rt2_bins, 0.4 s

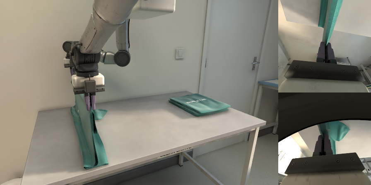R 313 -371 239, 0 0 -100, -100 0 0, 4. L 311 251 240, 0 0 -100, -100 0 0, 5. Base. Camera 391 831 449, -40 -87 -28, -91 41 0

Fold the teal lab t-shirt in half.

0 137 128 137 128 128 128 255 137 128 137 128 128 128 238 128 128 128
